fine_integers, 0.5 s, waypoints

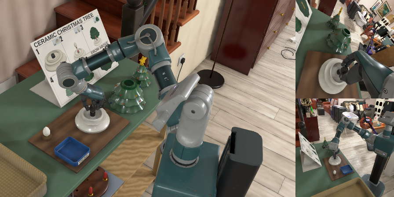R 443 -356 88, 0 0 -100, -76 -65 0, 22, tips 15 27 124, 24 64 125, 6 64 126, -10 40 66, -21 39 59. Camera 84 654 1075, 10 -75 -65, -97 -23 11
44287,-35555,8752,-28518,13121,81,2216,1515,2658,12426,2357,6356,12506,619,6393,12566,-983,4031,6593,-2137,3887,5925

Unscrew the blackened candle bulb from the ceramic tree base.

44412,-35614,8744,-31164,3497,-33,378,1579,4189,12007,2238,5727,12357,627,5468,12247,-977,4023,6077,-1988,3891,5407
